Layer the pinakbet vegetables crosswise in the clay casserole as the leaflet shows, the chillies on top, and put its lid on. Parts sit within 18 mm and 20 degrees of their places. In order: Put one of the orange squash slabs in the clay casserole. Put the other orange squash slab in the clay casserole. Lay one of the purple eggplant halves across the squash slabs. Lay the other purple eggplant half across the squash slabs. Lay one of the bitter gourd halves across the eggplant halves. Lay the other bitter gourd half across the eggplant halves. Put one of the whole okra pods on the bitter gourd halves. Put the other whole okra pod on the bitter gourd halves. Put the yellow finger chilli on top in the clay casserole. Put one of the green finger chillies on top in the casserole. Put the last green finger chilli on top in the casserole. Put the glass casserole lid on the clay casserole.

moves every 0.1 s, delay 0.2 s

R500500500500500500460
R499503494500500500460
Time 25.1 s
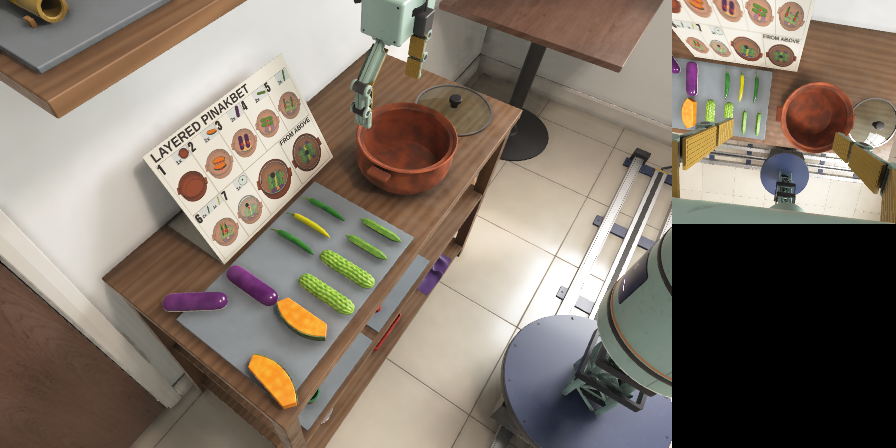C554 R527656440500600500559500581176e606493400

R497507486500500500460
R493514474
R490519464500500500460
R487523457500500500460
R486525454500500500460
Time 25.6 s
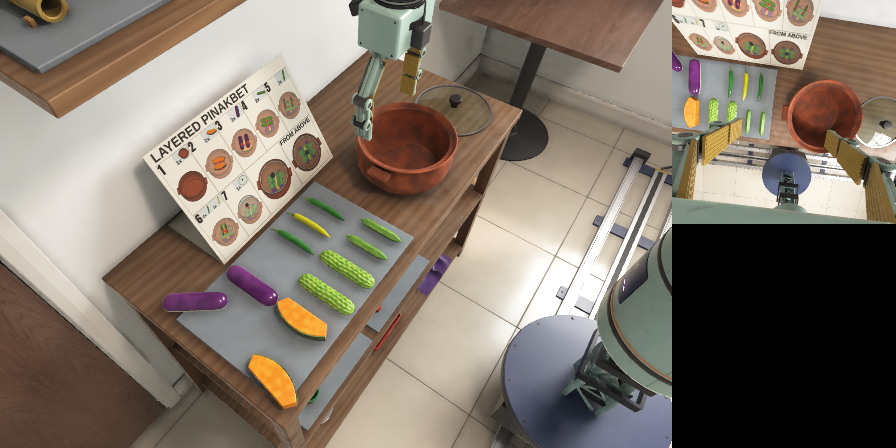C554 R526660433500600500559500581146e604494398

R485525453499500500460
R485525453499500501460
R485525453
R483526453
R481525454
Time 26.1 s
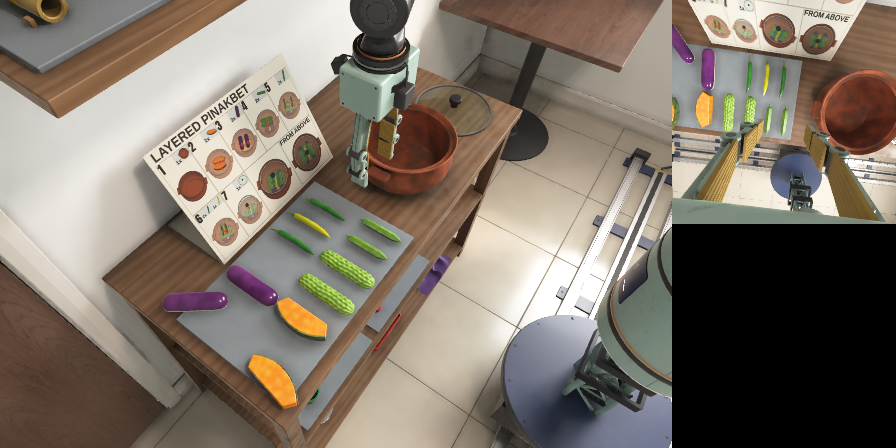C554 R518673409501600501559499580074e593499388

R480525454
R479524455
R477525455
R475524457
R472524458
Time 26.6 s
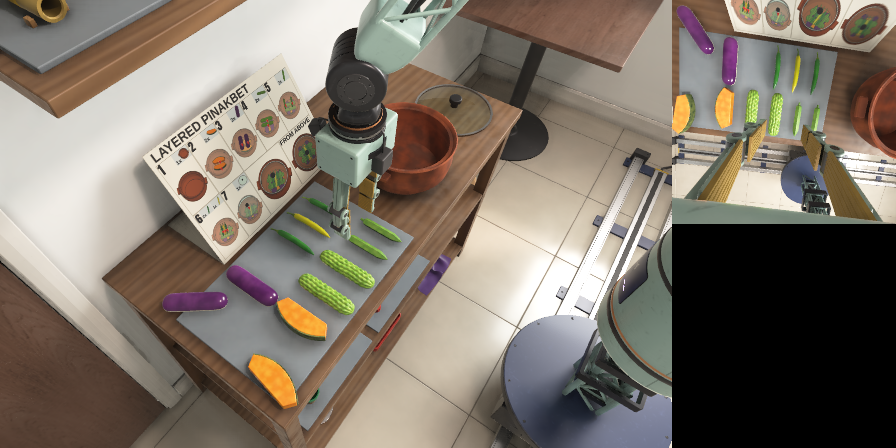C554 R508686386501600501559498581070e580506376

R469524460
R467524461
R467524463
R467525464
R470526468
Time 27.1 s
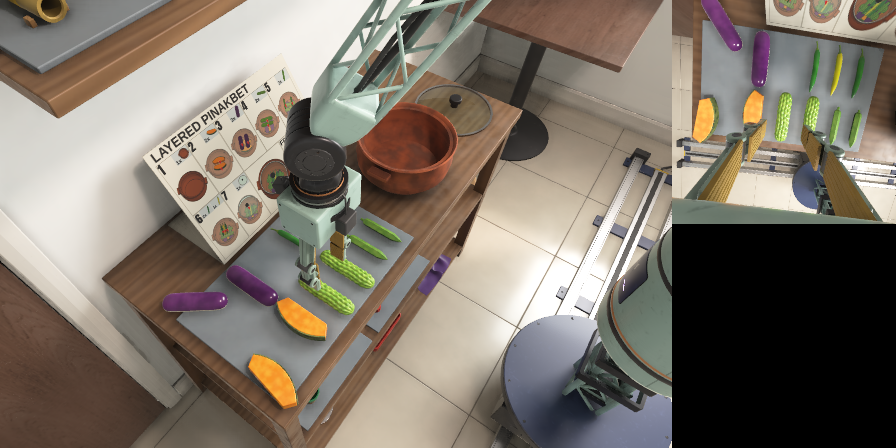C554 R493698365501600501559498580070e566519363

R476525474
R484521483
R491515491499501502500
R496509498
hold
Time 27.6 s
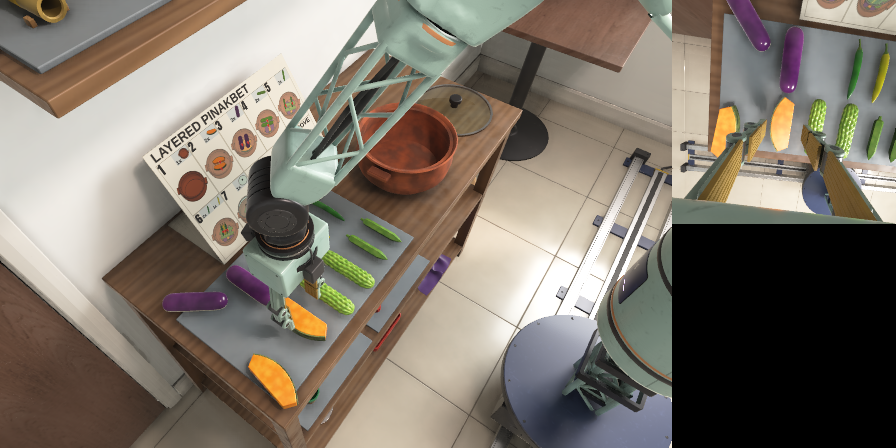C554 R482710351501600501559498580070e554532354

hold
hold
hold
R500501500
R500508499
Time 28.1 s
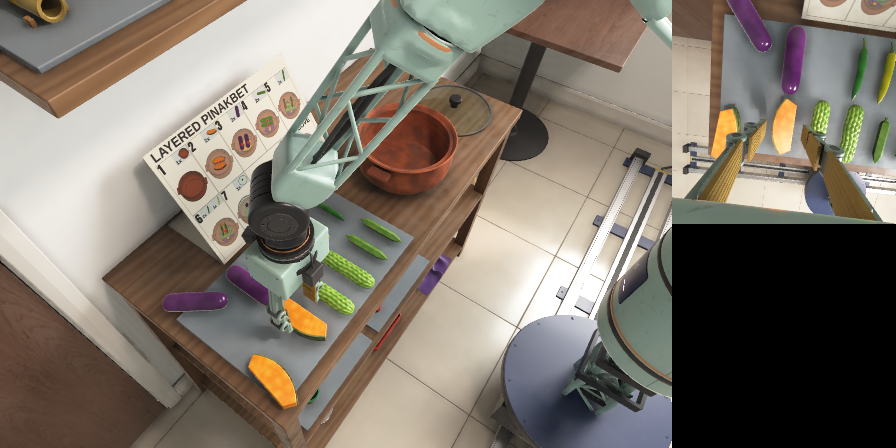C554 R481712351500600500560500580070e553534354

R501515498500499500500
R501521498
R500519498
R500515499
R500510500500500500465
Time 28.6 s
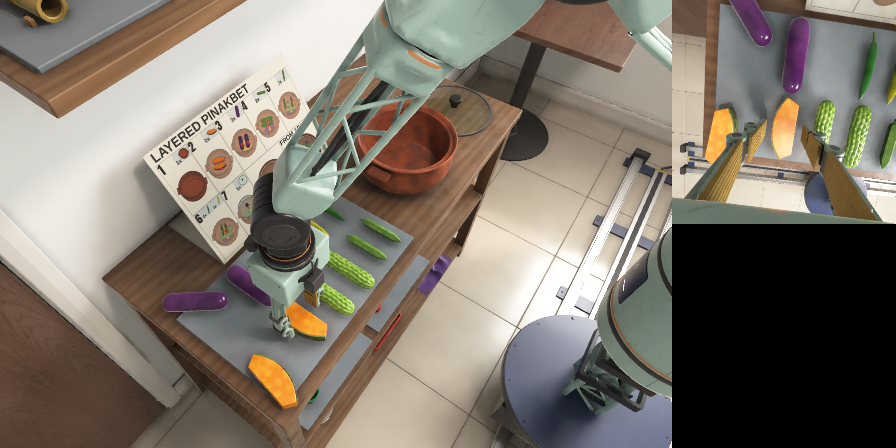C554 R481719350500600500559500581070e550538353

R500504500
hold
R500500500
hold
hold
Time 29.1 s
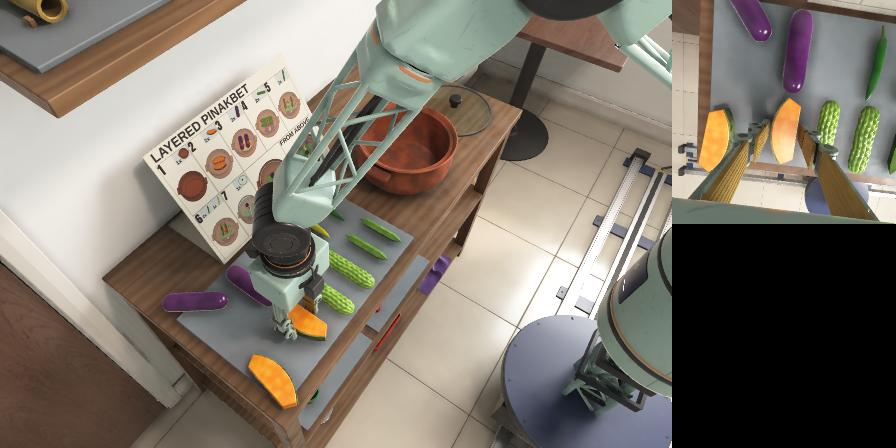C554 R481722350500600500559500581050e548540353

hold
hold
R501490501
R502477504
R508462512499498500500
R514457521499495500500
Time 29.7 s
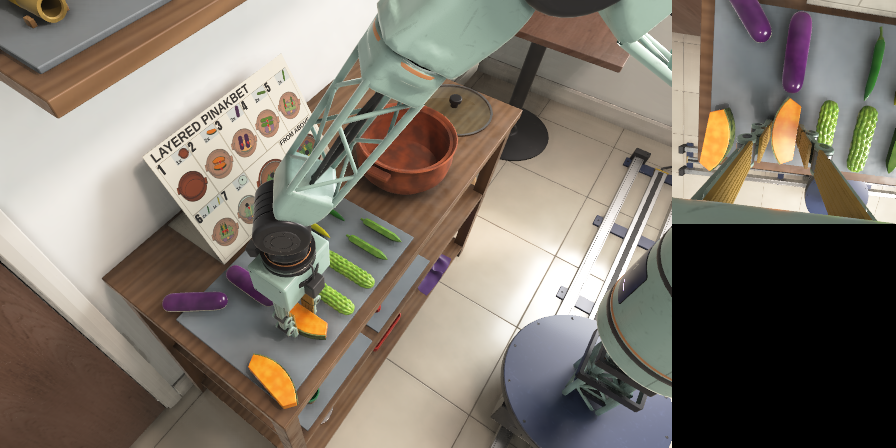C554 R482717351500600500559500581047e551537354

R520458531500489499500
R525462538500485499500
R527471543500480498500
R530476546500477498500
R531483548501475498500
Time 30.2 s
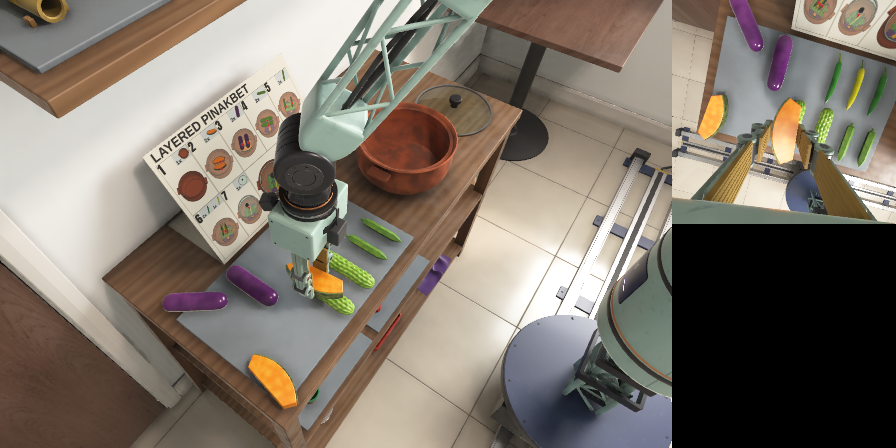C554 R490699365498600499545501589047e562522362

R532487549502475498500
R532490550502475498500
R532492550501475498500
R533494550501475499500
R533496550501475499500
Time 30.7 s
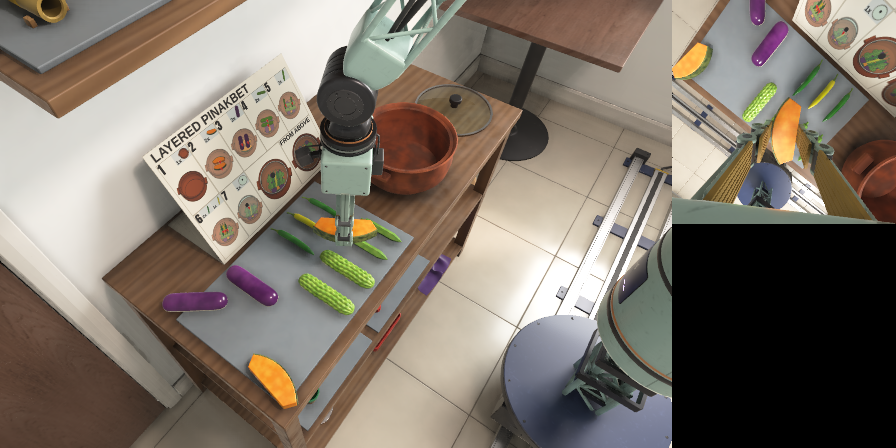C554 R506691389499600499502501600047e574512377

R533497551502475499500
R533498551502475498500
R533499551502475498500
R533500550501475499500
R532501551501476499500
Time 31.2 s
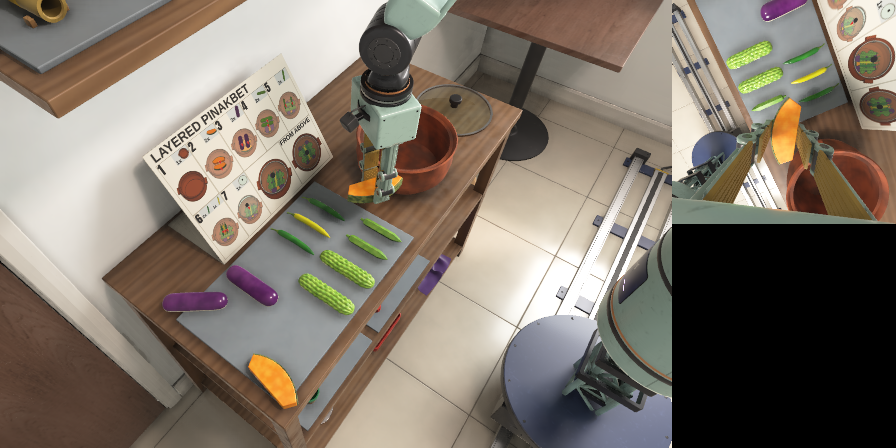C554 R525689418499600499454501589047e586506396

R533501551501476499500
R533502551502478499500
R533502550502481499500
R531502547502487499500
R528502543502492499500
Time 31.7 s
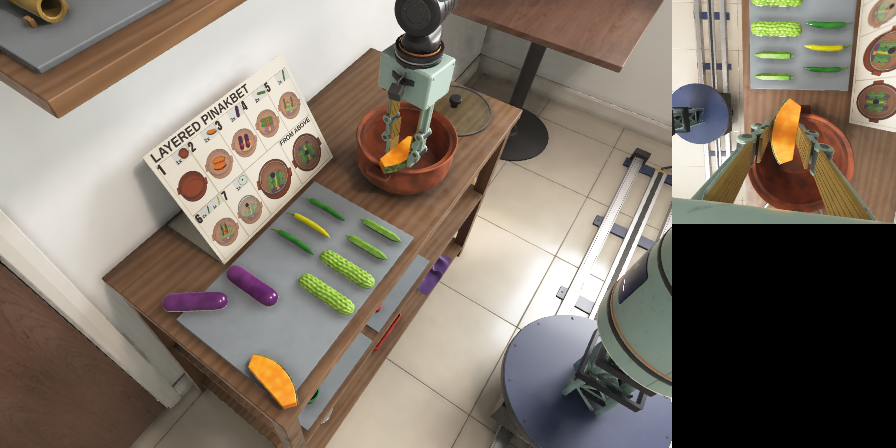C554 R540690441499600498424500566047e593505410

R521502533502496499500
R514502523
R508501512
R503500506
hold
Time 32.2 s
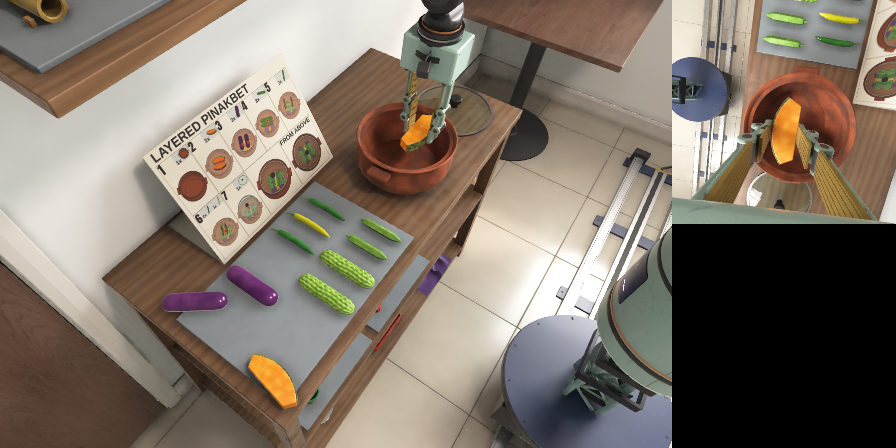C554 R551691458499600499418500557047e601505422

hold
hold
R500500500
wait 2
R500509499
R500520499
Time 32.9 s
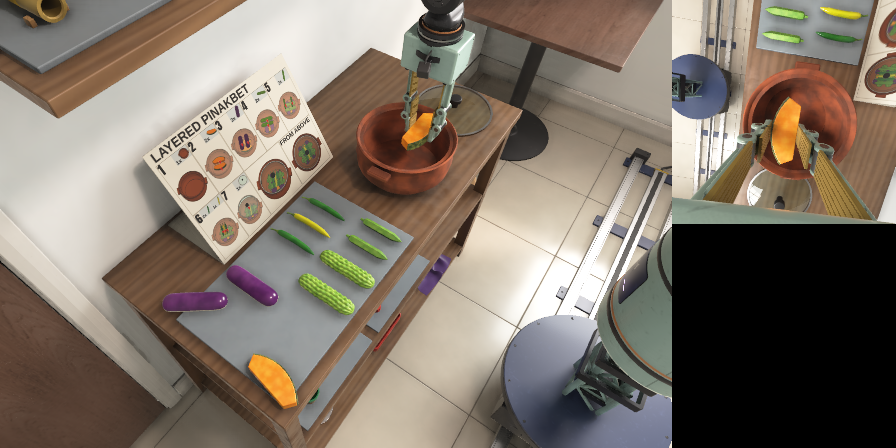C554 R551691459500600500418500557047e601505422

R499535499
R500542499
R500545499
R500542499
R500535499
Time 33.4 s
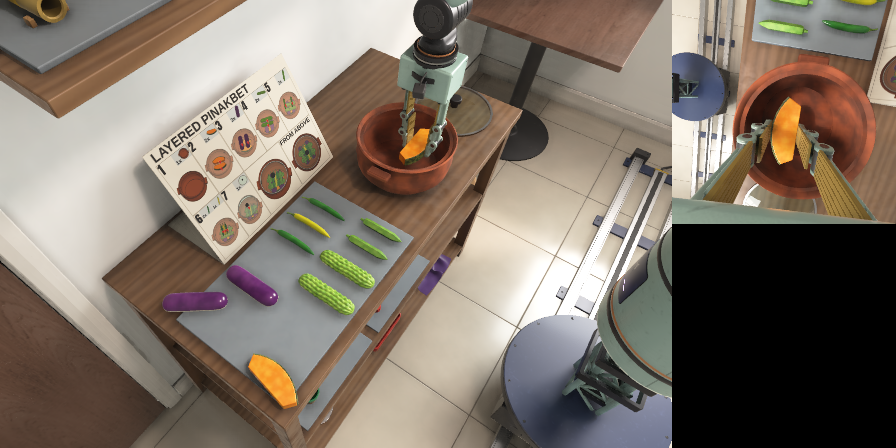C554 R551706459500600499418501557047e593513427

R500527500
R501517500
R500511500500500500510
R500505499500500500505
R500502500
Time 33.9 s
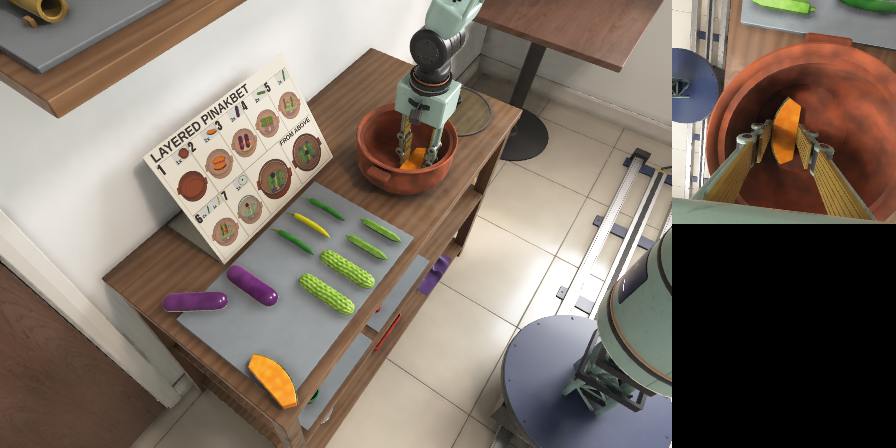C554 R551721458500600500418500557047e585525434

hold
hold
R500501500
hold
hold
hold
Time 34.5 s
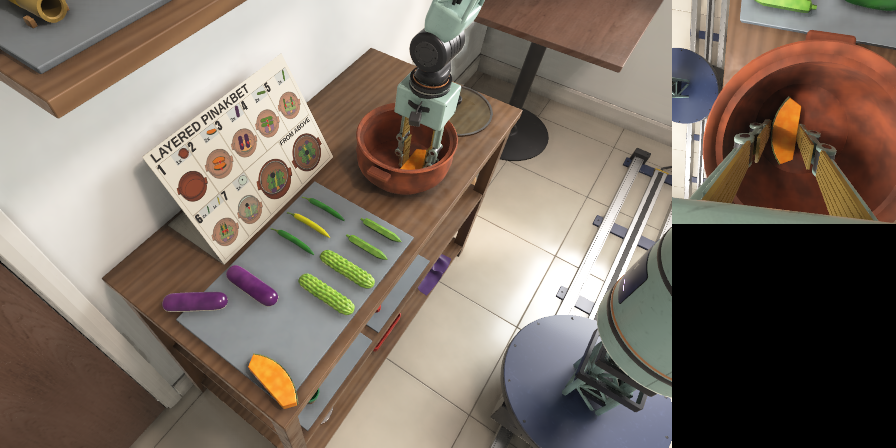C554 R551722458500600500418500557052e584526434

R500489500
R499477499
R499460498
R497451496500502500500
R494446491500505499500
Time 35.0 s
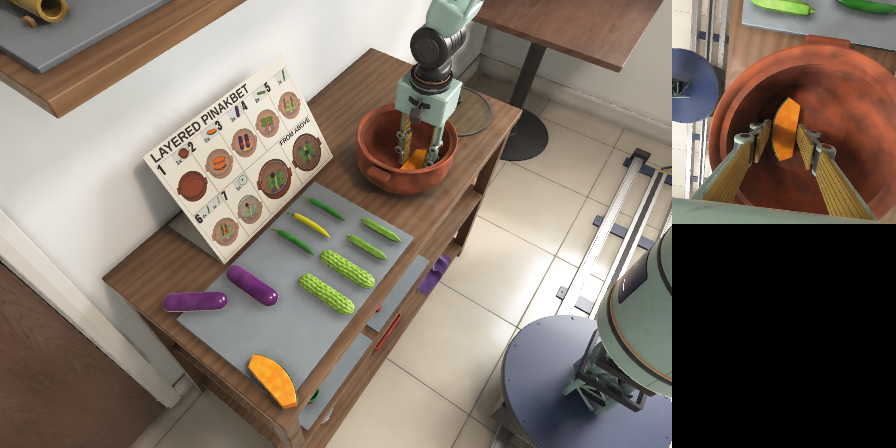C554 R551717458500600500418500557052e586523433

R491447484500508499518
R485461476499510499500
R481475469499513499500
R475491461499516499500
R473500455499518499500
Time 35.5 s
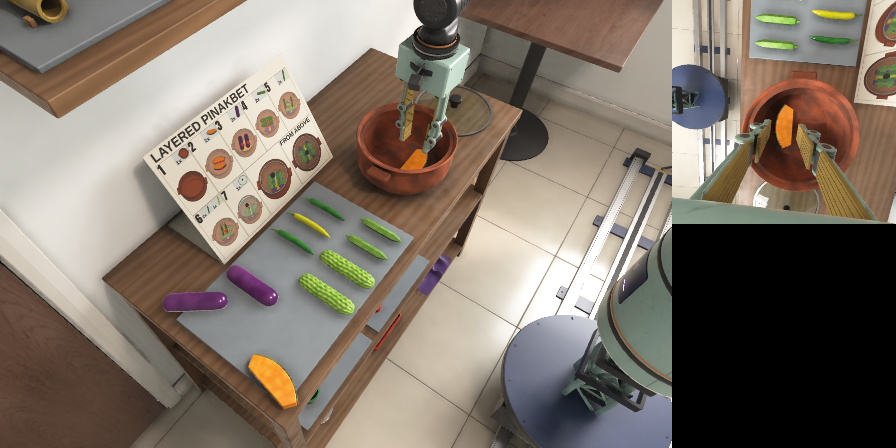C554 R547691450499600501426499567059e597505415

R472505452499519500500
R472506453499519501500
R472506452499520501500
R471506453499520501500
R471507453498520501500
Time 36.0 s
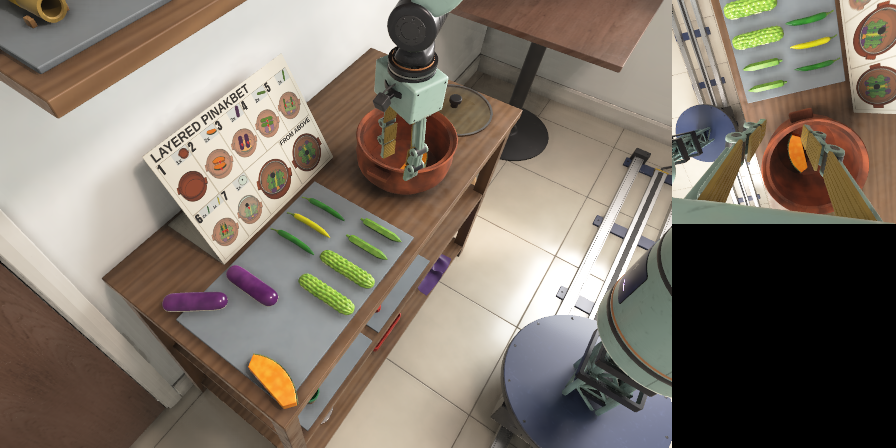C554 R535691430501600501448499586070e589506403

R472506453498519501500
R472507453498520501500
R471507452499520501500
R472506453499520501500
R472507453499519501500
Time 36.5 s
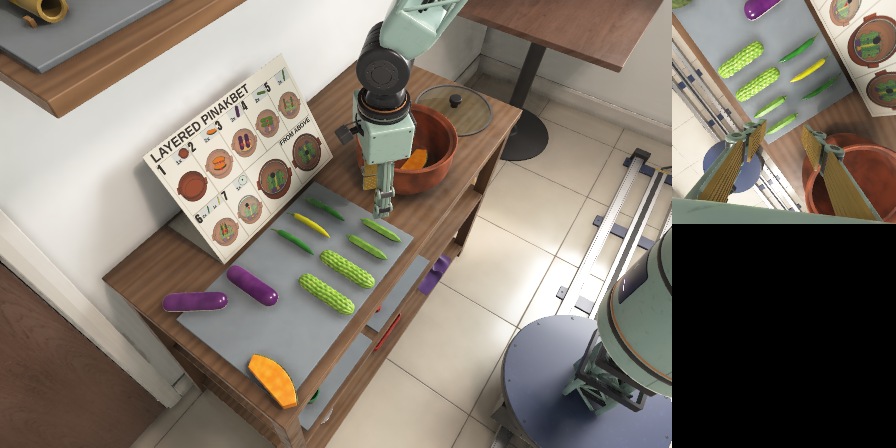C554 R519695404501600501486499599070e577510385

R472507454498519502500
R472507453498520502500
R472507453498520501500
R472508453499519501500
R472508453499519501500
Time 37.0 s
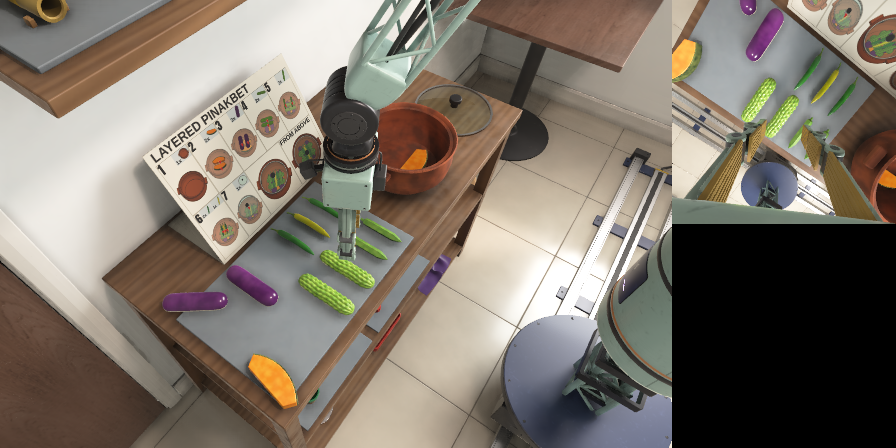C554 R505698380501600501521499598070e568516370

R472507452499520502500
R471509453499520502500
R472508453498519501500
R471510452498517501500
R470510451499515502500
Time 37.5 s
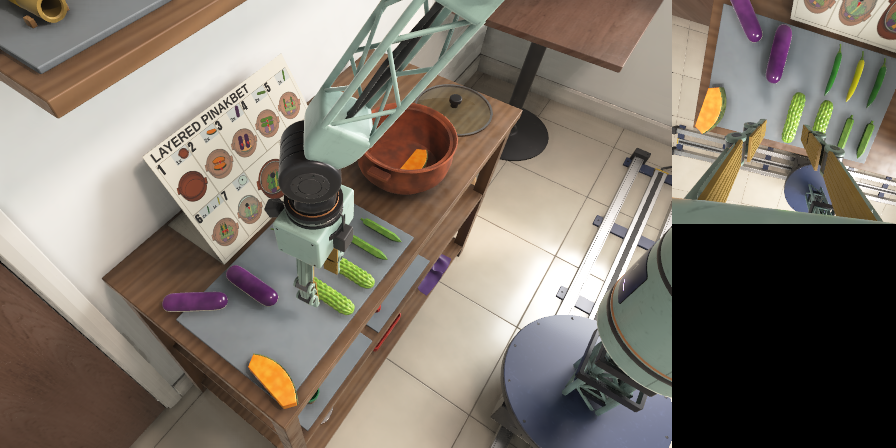C554 R492701358501600502551498586070e562523358

R471511450499512502500
R471512451499509502500
R473514457
R478514464498502501500
R485512476
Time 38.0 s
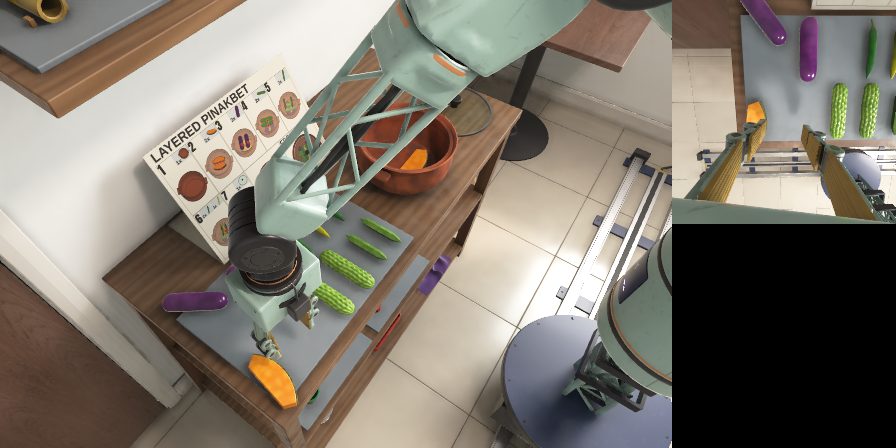C554 R477706333501600501571498570070e554534342

R491510487
R496505495499499502500
hold
hold
hold
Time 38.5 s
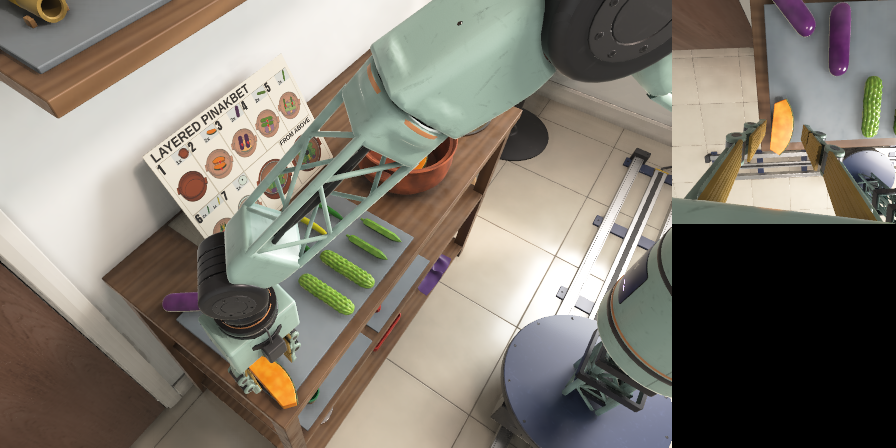C554 R470712321501600501572499569070e549542335

hold
hold
R501508499
R502516497
R502522497500499500500
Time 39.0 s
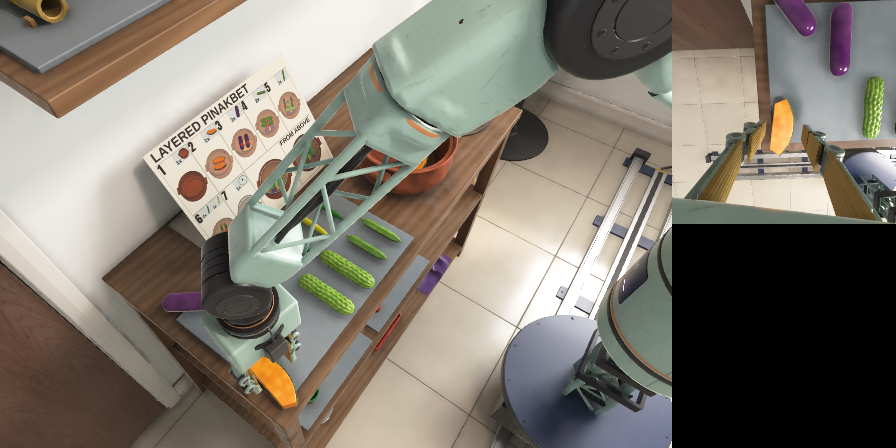C554 R470712321500600500572500569070e550542336

R501520498
R500514500
R500510500500500501465
R500504500
R500502500
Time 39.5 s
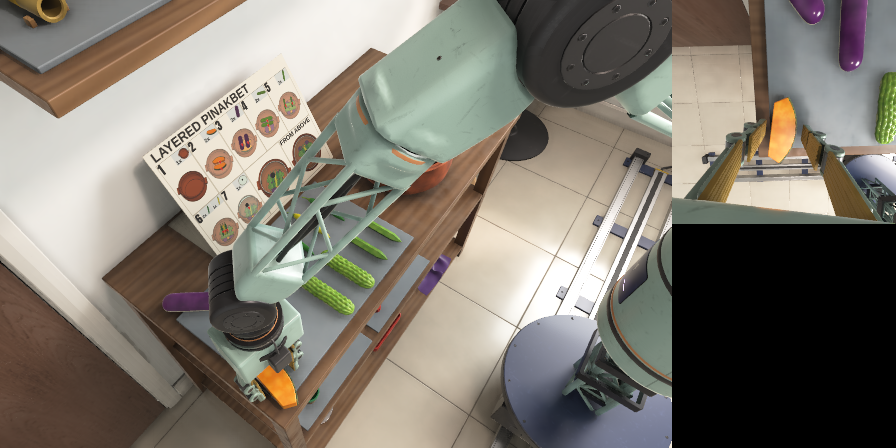C554 R470721321501600500572499570070e546547334

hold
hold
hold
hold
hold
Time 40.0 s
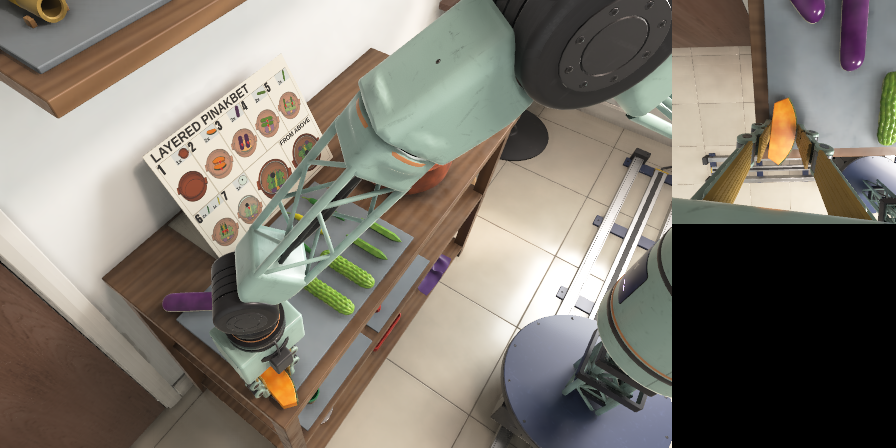C554 R471722321500600500572500570047e546548334

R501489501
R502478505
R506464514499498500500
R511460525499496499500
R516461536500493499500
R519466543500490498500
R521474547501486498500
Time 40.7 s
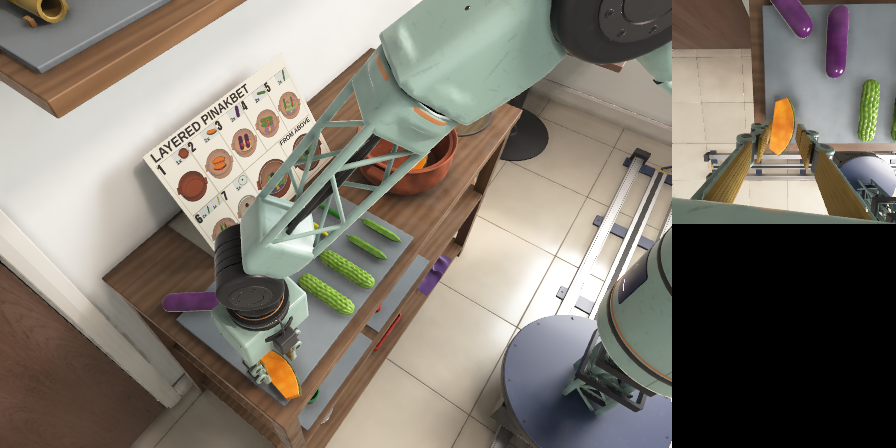C554 R474707328498600499569502573047e554534341

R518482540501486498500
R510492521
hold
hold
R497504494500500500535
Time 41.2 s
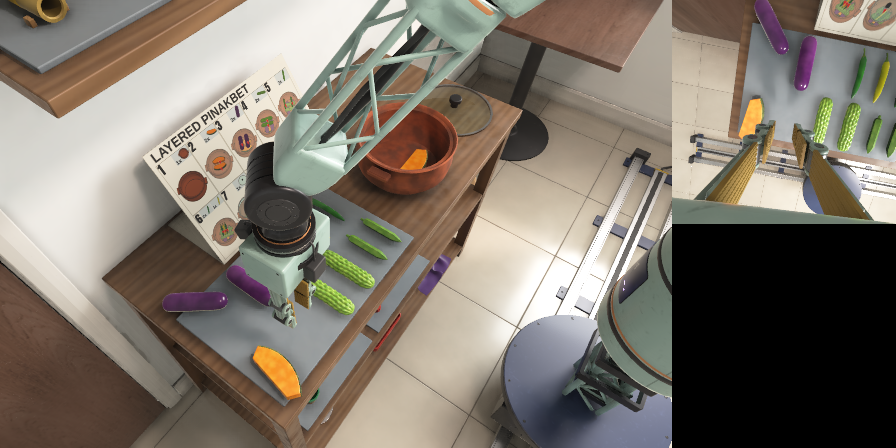C554 R481698345499600499554502584035e560525351

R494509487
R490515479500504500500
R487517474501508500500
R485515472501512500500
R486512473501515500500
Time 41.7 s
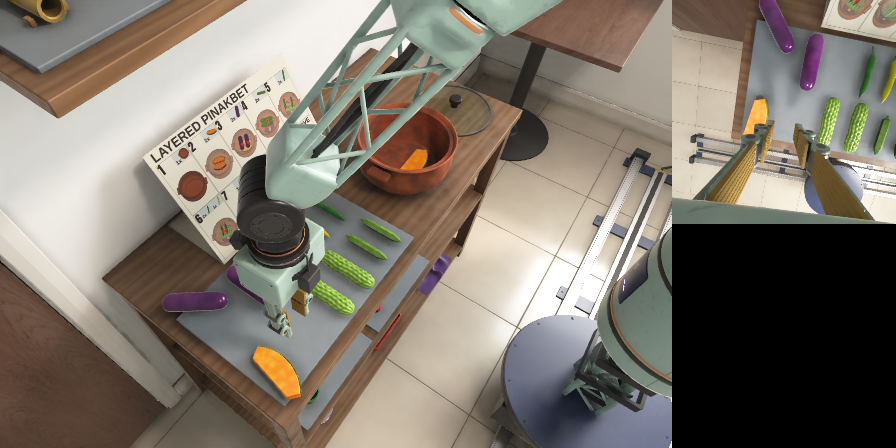C554 R479701340499600499556501583046e558528348

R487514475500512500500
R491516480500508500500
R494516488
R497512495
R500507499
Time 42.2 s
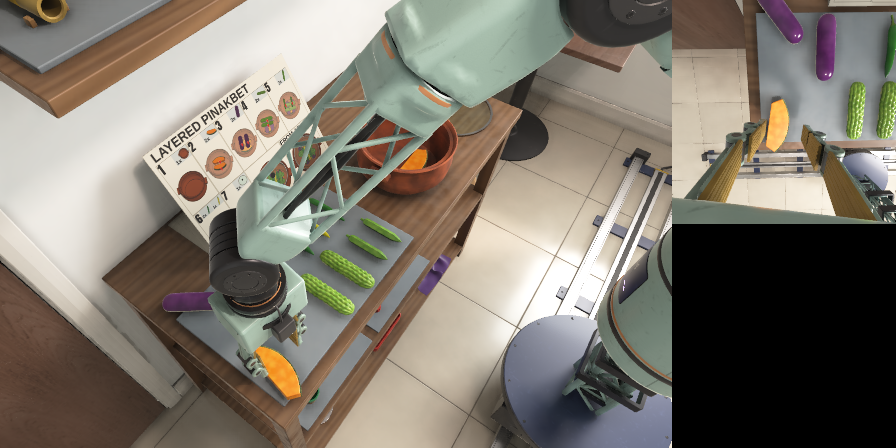C554 R472709327501600501572499570070e551538339

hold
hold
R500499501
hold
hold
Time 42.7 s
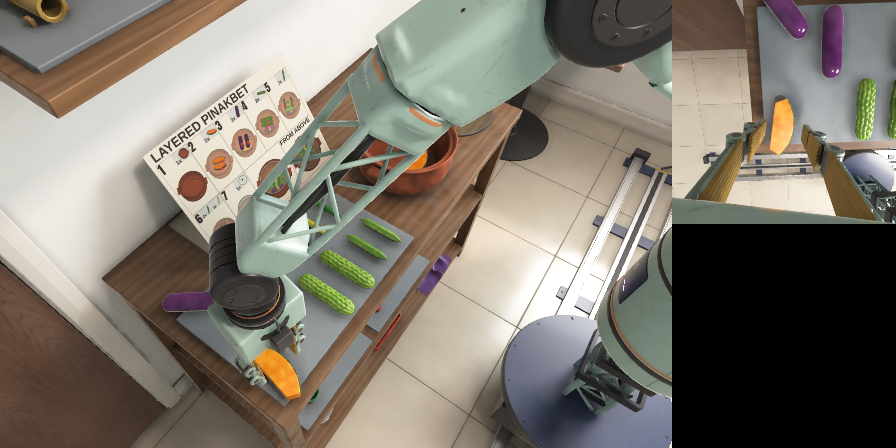C554 R472712325500600501572499569070e550540338

hold
R501508498
R501516497
R501522498
R501520499
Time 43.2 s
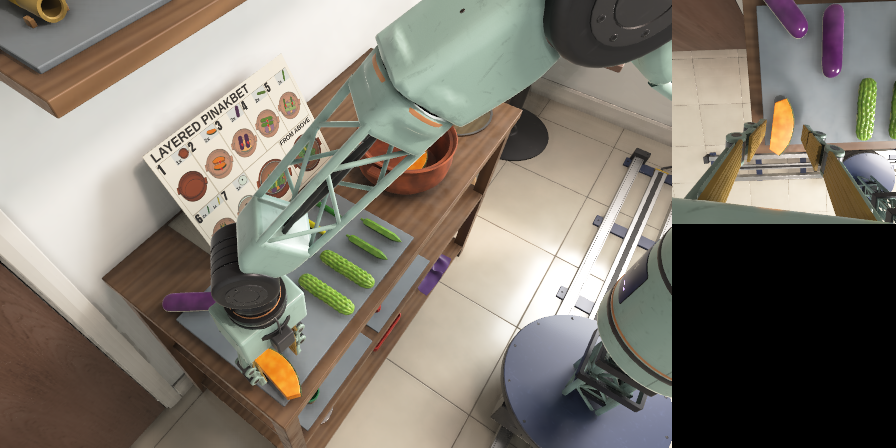C554 R472715325500600500572499569070e549542337

R501515500
R500509500
R500504500
hold
hold
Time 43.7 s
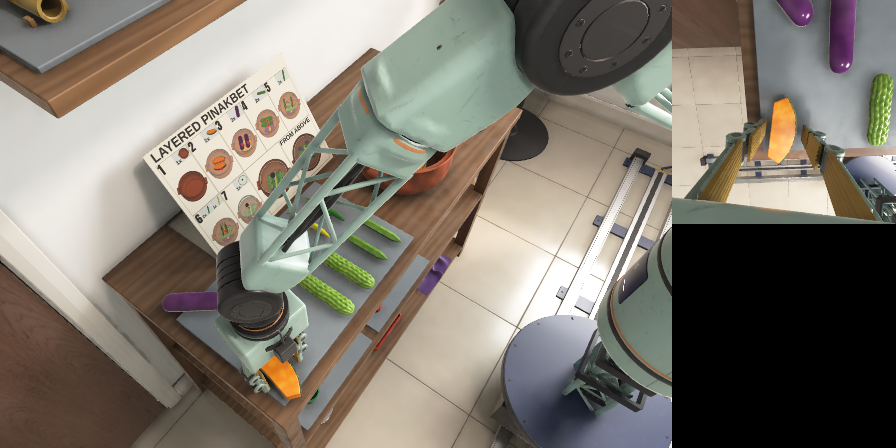C554 R472722325500600501572499569070e546546337

R500500500500500500465
hold
R500501500
hold
hold
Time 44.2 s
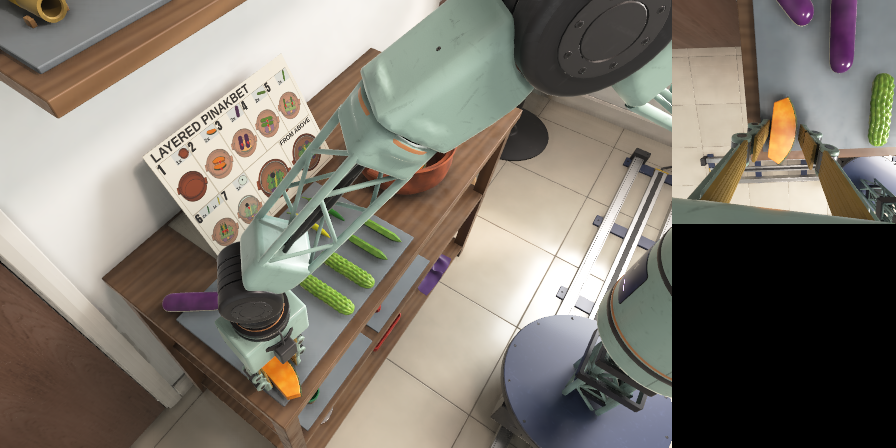C554 R472722325500600500572499569048e546546337

hold
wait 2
R501490502
R502478505
R506464514499498500500
R510458523499496500500
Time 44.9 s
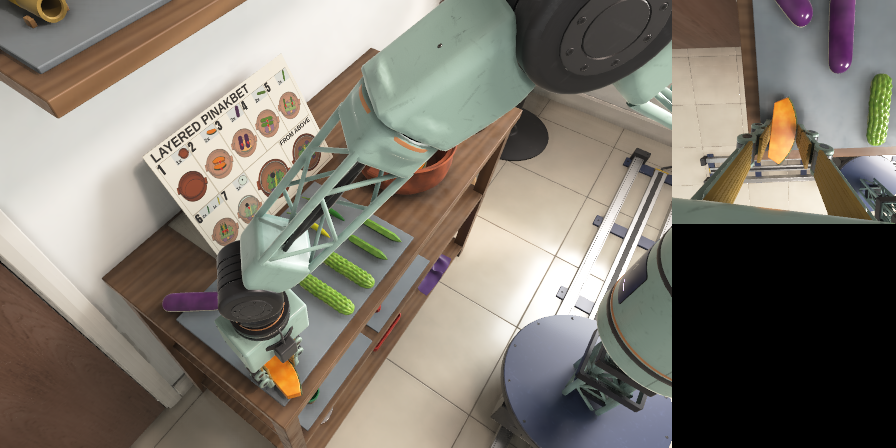C554 R473718325500600501572500569047e548543337

R516460535500493499500
R519465541500489499500
R520474546500485498500
R521478547501483498500
R521483547501481498500
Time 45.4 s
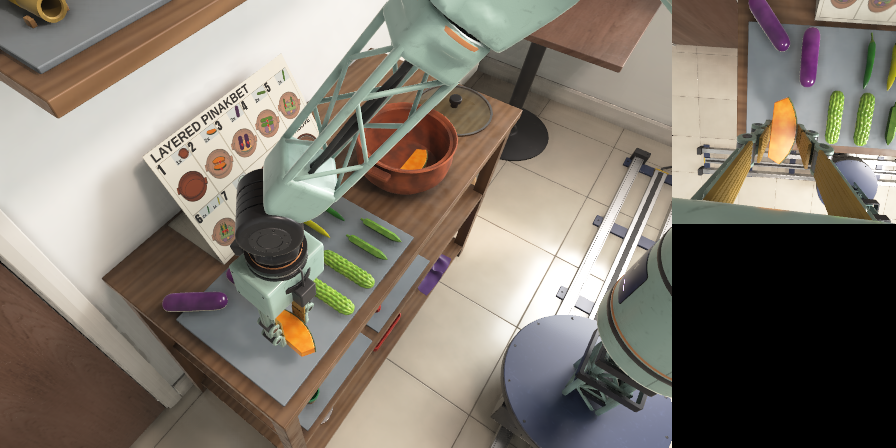C554 R481700343499600499560502580047e559526350

R521486547501480499500
R520489547501480499500
R521491546502480499500
R521493546502481498500
R521494547501481499500
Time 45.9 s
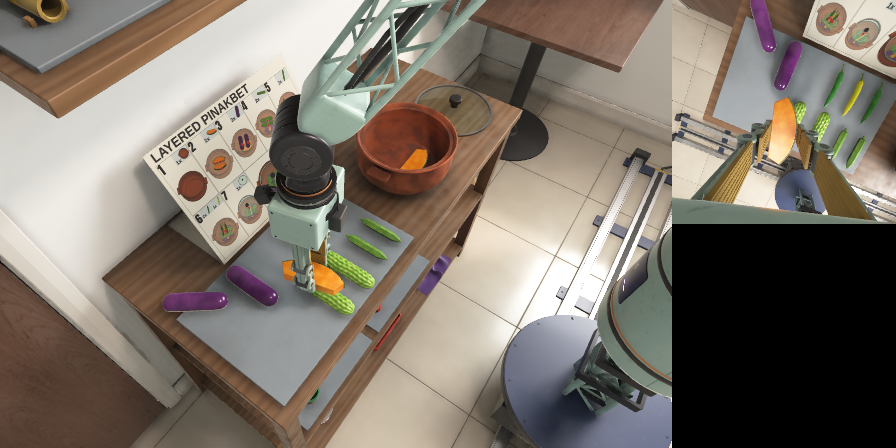C554 R490693364499600499532502595047e566519362

R521495548501480499500
R521495548501480499500
R521497547502481499500
R521498547502481499500
R522498547501480499500
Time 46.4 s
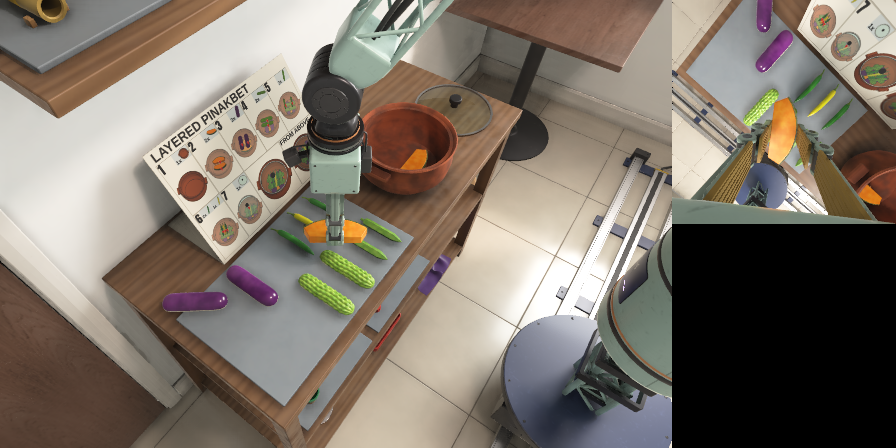C554 R501691389499600499497501600047e572513376

R521498547501480499500
R521499547501480499500
R521500546501481499500
R521500547501481499500
R521500547502481500500
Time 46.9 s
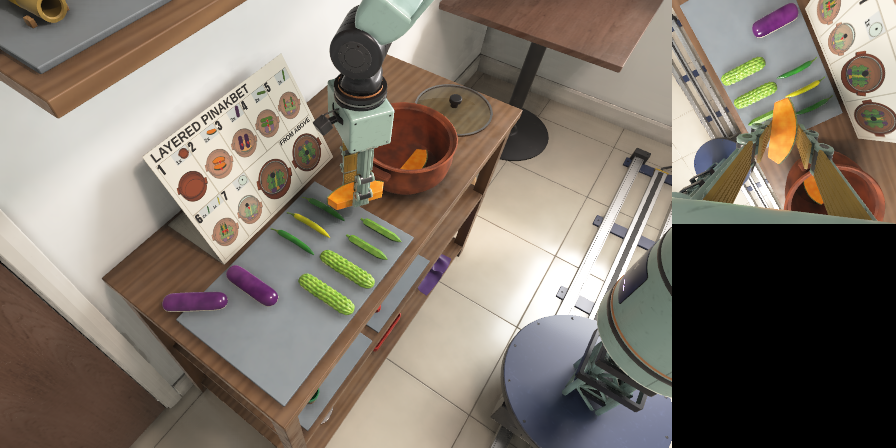C554 R512690413499600499462501593047e579510391

R521500547502480500500
R521500547502481500500
R522501549501482499500
R523501551501483499500
R524502553501485499500
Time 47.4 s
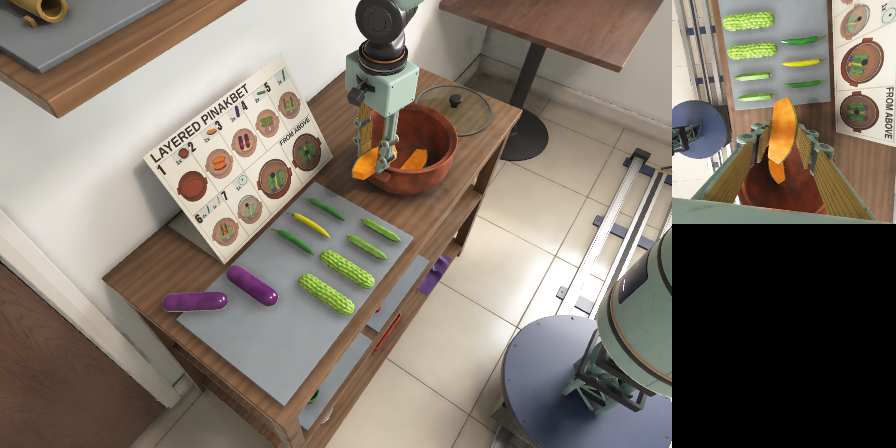C554 R523690437499600499433500574047e585510406

R523501552502488499500
R521501547502493500500
R518502540502496500500
R513501529
R507501518
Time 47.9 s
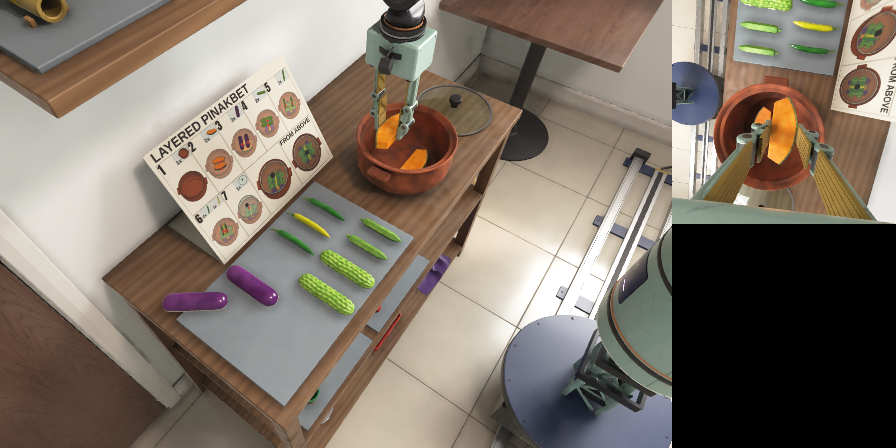C554 R535691464499600499418500557047e593512424

R503500508
hold
hold
hold
hold
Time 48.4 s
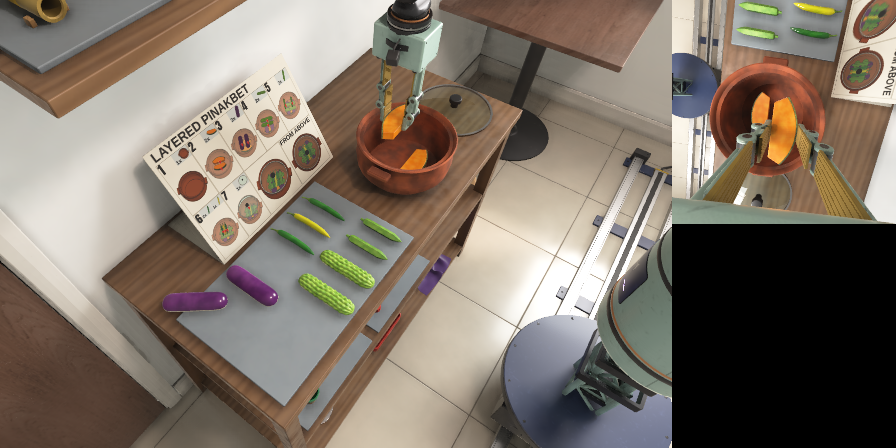C554 R537691469500600500418500557047e594512426

R500508499
R500520499
R499535500
R499543499
R499545500
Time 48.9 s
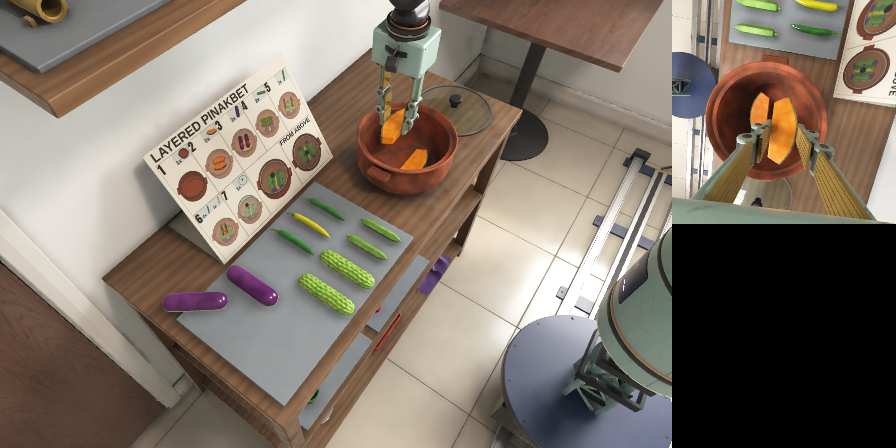C554 R537696469500600500418500557047e592514428

R500541499
R501535499
R501527500
R500517500
R500511500500500500510
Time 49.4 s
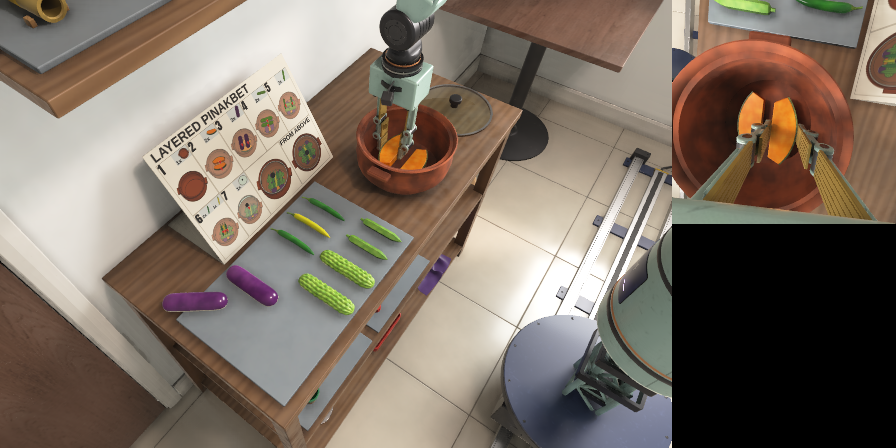C554 R537717469500600500418500557047e582528435

R500505500500500500505
R500502500
hold
hold
hold
